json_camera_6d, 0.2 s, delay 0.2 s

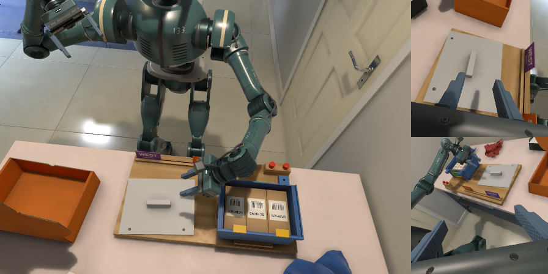R -386 -296 793, 58 80 14, -79 59 -15, 110. L -62 145 763, -75 37 54, 1 -82 58, 46. Base. Camera 868, 5 -57 -82
{"right": {"position": [-0.386, -0.296, 0.793], "rotation": [0.201, 0.025, -0.979, -0.792, 0.593, -0.148], "gripper": 0.110}, "left": {"position": [-0.062, 0.145, 0.763], "rotation": [-0.656, -0.440, -0.613, 0.008, -0.817, 0.577], "gripper": 0.046}, "base": [0.000, 0.000, 0.000]}

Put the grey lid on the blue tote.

{"right": {"position": [-0.386, -0.296, 0.793], "rotation": [0.201, 0.025, -0.979, -0.791, 0.593, -0.147], "gripper": 0.110}, "left": {"position": [-0.123, 0.183, 0.788], "rotation": [-0.656, -0.436, -0.617, 0.001, -0.818, 0.576], "gripper": 0.046}, "base": [0.000, 0.000, 0.000]}
